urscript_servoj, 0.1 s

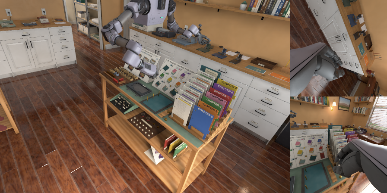R joints 5 65 81 117 -77 -41, 419 -479 361, -19 49 -85, 81 57 15, 13, tips 15 33 125, 22 61 126, 5 61 125, -11 40 66, -27 38 60. L joints -28 46 129 -12 -78 -154, 405 512 410, 94 29 -18, 33 -58 75, 13, tips 15 -33 125, 22 -61 126, 5 -61 125, -11 -40 66, -27 -38 60. Torso joints 682. Base. Camera 991 -1299 867, -49 67 -56, 77 64 8
servoj([0.0804, 1.1363, 1.4155, 2.0415, -1.3450, -0.7123]) # right
rq_move(220) # right
set_thumb([0.015, 0.033, 0.125]) # right
set_index([0.022, 0.061, 0.126]) # right
set_middle([0.005, 0.061, 0.125]) # right
set_ring([-0.011, 0.040, 0.066]) # right
set_little([-0.027, 0.038, 0.060]) # right
servoj([-0.4808, 0.8100, 2.2539, -0.2073, -1.3570, -2.6874]) # left
rq_move(221) # left
set_thumb([0.015, -0.033, 0.125]) # left
set_index([0.022, -0.061, 0.126]) # left
set_middle([0.005, -0.061, 0.125]) # left
set_ring([-0.011, -0.040, 0.066]) # left
set_little([-0.027, -0.038, 0.060]) # left
set_torso([0.682])
set_base([0.000, 0.000, 0.0000])

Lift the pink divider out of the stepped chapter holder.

servoj([0.0795, 1.1365, 1.4167, 2.0427, -1.3422, -0.7125]) # right
set_middle([0.005, 0.060, 0.126]) # right
servoj([-0.4785, 0.8081, 2.2524, -0.2095, -1.3580, -2.6882]) # left
rq_move(222) # left
set_middle([0.005, -0.060, 0.125]) # left
set_base([-0.002, -0.052, 0.0826])
